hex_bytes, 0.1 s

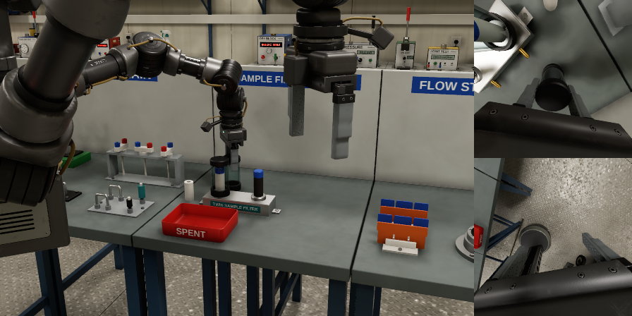R 107 192 677, 0 100 0, 36 0 -93, 110. L -24 508 1502, 0 100 0, -27 -1 96, 53. Base. Camera 591, 0 31 95, 100 2 0

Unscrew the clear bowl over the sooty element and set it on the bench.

800800800800800800000805808801800800800A0F800800800
